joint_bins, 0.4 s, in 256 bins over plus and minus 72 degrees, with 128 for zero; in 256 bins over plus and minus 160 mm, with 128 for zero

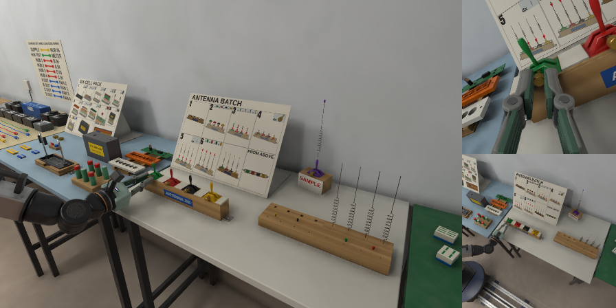R joints -47 60 55 55 118 -50 78, 391 588 60, 1 100 0, 88 -1 -47, 10. Torso joints 652. Base. Camera 1034 119 476, -51 76 -41, 83 55 -2

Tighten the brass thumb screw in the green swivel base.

128 128 128 128 129 128 216 18 128 128 128 128
